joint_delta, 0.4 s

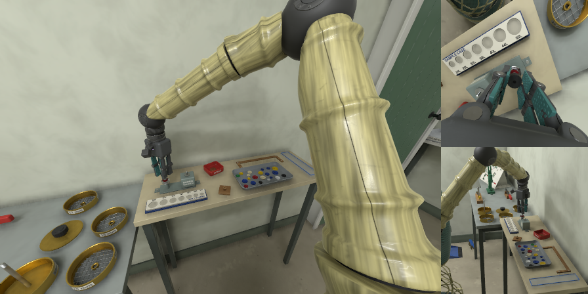R joints 146 13 38 104 -35 -59 98, 685 -14 96, 1 1 -100, 77 64 1, 25. Torso joints 436. Camera 134 -36 464, 82 -35 -46, -39 -92 0

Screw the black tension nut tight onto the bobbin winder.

R548430419500612542789491
